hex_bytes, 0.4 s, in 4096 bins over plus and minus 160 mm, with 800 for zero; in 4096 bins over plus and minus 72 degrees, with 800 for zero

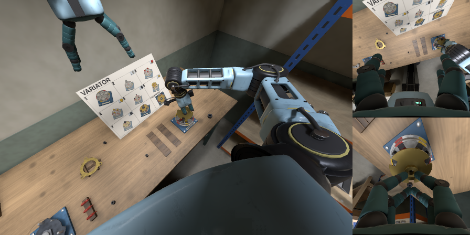R 63 502 387, 32 94 8, -25 0 97, 11, tips 18 -14 131, 19 14 132, -19 5 130, -19 -5 130. L -188 166 303, 0 100 0, 89 0 45, 112, tips 19 66 131, 19 -66 131, -19 -66 131, -19 66 131. Base. Camera 620, 0 83 55, 100 0 0

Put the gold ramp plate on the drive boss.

82B80787D800800800FFF800800800800800800800800800800800800800800800800800800000800800800800800800800800800800800800800800800
